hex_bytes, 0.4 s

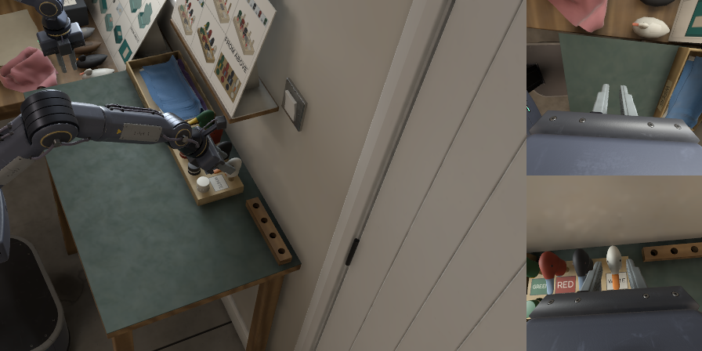R 42 1259 1086, 58 76 28, 43 0 -90, 41. L -405 1232 1372, 8 100 4, 90 -9 43, 18. Base. Camera 1362, 8 76 64, 99 -11 0

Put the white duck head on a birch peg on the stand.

8037FD73A800800800A0B800800800800800800D64800800800
